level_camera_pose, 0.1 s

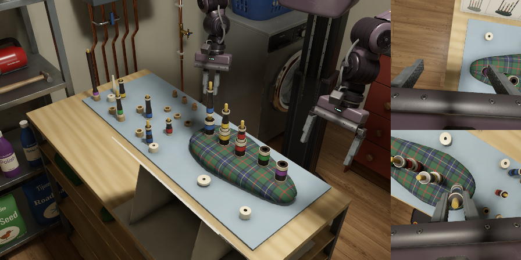R 46 655 1084, -8 96 -28, -96 0 27, 22. L 320 613 736, -25 94 -24, -69 0 73, 110. Base. Camera 903, 0 60 80, 100 0 0
R511664521492596472404500527022 L580653434475594476431500573110 B500500500

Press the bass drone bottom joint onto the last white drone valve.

R511665521492595471404500527000
